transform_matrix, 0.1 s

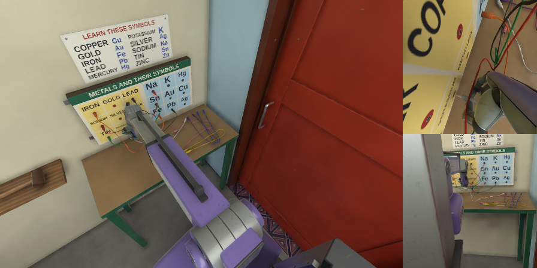R 785 -47 98, 51 61 -60, -15 -63 -77, 0, tips 17 37 105, 20 57 103, 7 33 70, -8 29 63, -17 31 56. Base. Camera 13 116 855, 48 -46 -74, -69 -72 0
matrix: 0.846 -0.148 0.512 0.785 -0.482 -0.625 0.614 -0.047 0.229 -0.766 -0.600 0.098; gripper: 0.000; thumb: 0.017 0.037 0.105; index: 0.020 0.057 0.103; middle: 0.007 0.033 0.070; ring: -0.008 0.029 0.063; little: -0.017 0.031 0.056
base: 0.000 0.000 0.000

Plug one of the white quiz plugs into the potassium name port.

matrix: 0.846 -0.148 0.512 0.785 -0.482 -0.625 0.614 -0.047 0.229 -0.766 -0.600 0.100; thumb: 0.018 0.044 0.101; index: 0.020 0.051 0.100; little: -0.017 0.031 0.057
